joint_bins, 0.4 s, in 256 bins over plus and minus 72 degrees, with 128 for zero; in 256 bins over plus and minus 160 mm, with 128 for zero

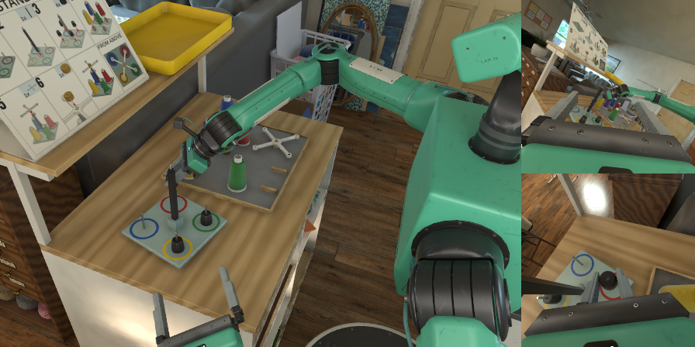R joints 88 32 -102 94 -125 43 50, 727 -63 112, 59 34 -73, 50 -87 0, 30. L joints -27 55 18 128 -25 29 -70, 464 305 249, 62 -76 20, -77 -53 36, 110. Torso joints 592. Base. Camera 243 677 865, 23 -73 -64, -93 -35 7

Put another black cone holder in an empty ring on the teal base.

126 128 128 127 125 127 129 47 128 128 128 128 128 128 128 255 128 128 128 128
